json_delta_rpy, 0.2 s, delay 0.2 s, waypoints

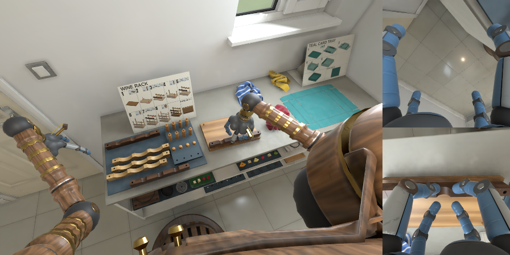R 517 -422 87, 0 3 -100, 74 67 2, 41, tips 0 -31 179, 31 0 179, 0 31 179, -31 0 179. L 638 479 125, 0 0 -100, 0 -100 0, 195, tips 0 110 179, 110 0 179, 0 -110 179, -110 0 179. Base. Head -18 56. Camera 103 -23 941, 53 -17 -83, -30 -95 0

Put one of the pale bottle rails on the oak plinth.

{"right": {"position": {"x": 13.9, "y": 83.2, "z": 18.1}, "rotation": {"roll": 0.0, "pitch": 0.2, "yaw": 0.5}, "grip": 0.03, "thumb": {"thumb_x": 0.0, "thumb_y": 19.2, "thumb_z": -5.8}, "index": {"index_x": -25.3, "index_y": -0.1, "index_z": -8.9}, "middle": {"middle_x": -0.1, "middle_y": -25.4, "middle_z": -8.9}, "ring": {"ring_x": 25.5, "ring_y": 0.0, "ring_z": -8.8}}, "left": {"position": {"x": 0.1, "y": 0.2, "z": -0.3}, "rotation": {"roll": -0.1, "pitch": 0.0, "yaw": 0.0}}, "base": {"forward": -0.4, "left": -0.4, "turn_left": 0.0}}
